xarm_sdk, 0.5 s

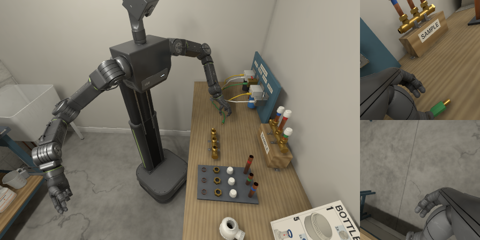R 305 -651 1117, 94 -10 -32, -34 -35 -88, 33, tips 13 16 104, 20 62 105, 6 62 105, -8 34 56, -18 33 50. L 398 367 916, 9 -19 -98, -97 -24 -5, 33, tips 13 -16 104, 20 -62 105, 5 -62 105, -8 -33 56, -18 -33 50. Base. Camera 799 -543 1723, -51 55 -66, 76 65 -5
right.set_servo_cartesian([305.3, -651.5, 1116.6, -110.2, -21.0, -88.5])
right.set_gripper_position(349)
right.move_thumb(12.8, 16.3, 104.1)
right.move_index(19.9, 61.9, 105.1)
right.move_middle(5.6, 62.0, 105.0)
right.move_ring(-8.0, 34.0, 55.6)
right.move_little(-18.2, 33.2, 49.8)
left.set_servo_cartesian([397.6, 366.6, 915.8, -177.3, -11.9, -76.4])
left.set_gripper_position(345)
left.move_thumb(12.8, -16.5, 104.3)
left.move_index(20.2, -61.7, 105.1)
left.move_middle(5.4, -61.9, 105.0)
left.move_ring(-8.5, -33.5, 55.6)
left.move_little(-17.7, -33.4, 49.8)
base.move(0.0, 0.0, 0.0)

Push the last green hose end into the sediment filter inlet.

right.set_servo_cartesian([305.5, -651.5, 1116.5, -110.2, -21.0, -88.5])
right.set_gripper_position(351)
right.move_thumb(12.6, 15.7, 104.1)
right.move_index(20.0, 62.4, 105.2)
right.move_middle(5.7, 62.1, 104.9)
right.move_ring(-8.6, 34.2, 56.0)
right.move_little(-18.1, 33.2, 49.8)
left.set_servo_cartesian([403.1, 357.2, 862.8, -177.4, -12.0, -73.5])
left.set_gripper_position(348)
left.move_thumb(13.1, -16.6, 104.9)
left.move_index(20.1, -62.1, 105.6)
left.move_middle(5.2, -62.2, 105.3)
left.move_ring(-8.5, -33.5, 55.3)
left.move_little(-18.2, -33.3, 49.2)
base.move(0.1, 0.1, 0.0)
